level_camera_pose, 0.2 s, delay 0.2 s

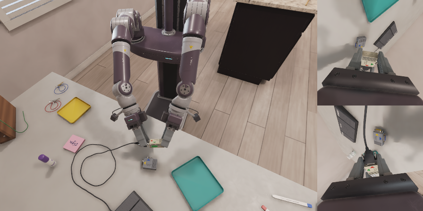R -88 616 294, 33 68 -65, 8 67 74, 38. L -4 615 291, -37 70 -61, -1 -66 -75, 44. Camera 750, -4 79 61, 100 5 0
R478654323533568435508567574038 L499654323463570439499434425044

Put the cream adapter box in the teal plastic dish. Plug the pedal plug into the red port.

R479654323535571439495567574029 L498654323461569440499434425034
